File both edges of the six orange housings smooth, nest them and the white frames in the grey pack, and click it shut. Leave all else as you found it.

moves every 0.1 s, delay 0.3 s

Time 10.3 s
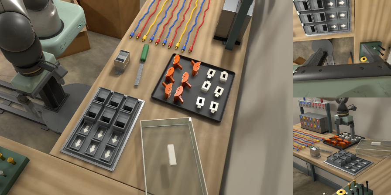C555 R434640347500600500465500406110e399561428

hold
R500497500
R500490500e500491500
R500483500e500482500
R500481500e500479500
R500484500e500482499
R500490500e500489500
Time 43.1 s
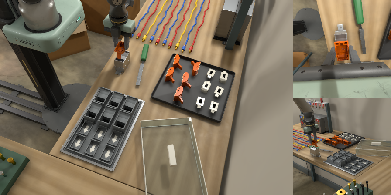C555 R476673435500600500594500465035e411552434

R495513437501500504500e500525465
R496517443501500504500
R497521450501500503500
R497520461500500502500
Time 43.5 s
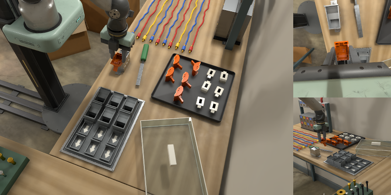C555 R474671408493600503594508465035e408560419

R498515474500500502500
R499508485
R500503494
hold
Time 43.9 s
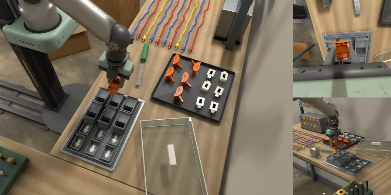C555 R473679389489599505593512466035e410569410

hold
hold
R501510501499500500500
R501519501498499501500
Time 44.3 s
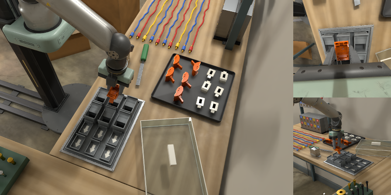C555 R473681385488599505593513466035e410571408

R500522501498499501500
R500519500
R499513499
R500506499
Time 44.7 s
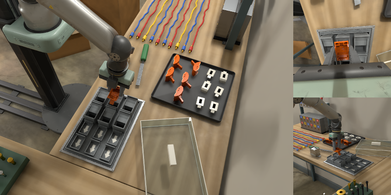C555 R473685385487599503593513466035e412573407

R501503499500500499500
R503501499499500498500
R501501499498500494500
R500502500497500491500
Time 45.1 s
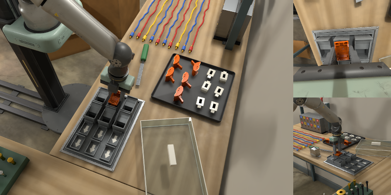C555 R473691385487599502593513466035e414575405

R499503500497500492500
R499504500498500495500
hold
hold
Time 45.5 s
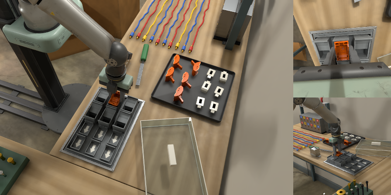C555 R473692385495600500594505466035e412574406

hold
hold
hold
hold
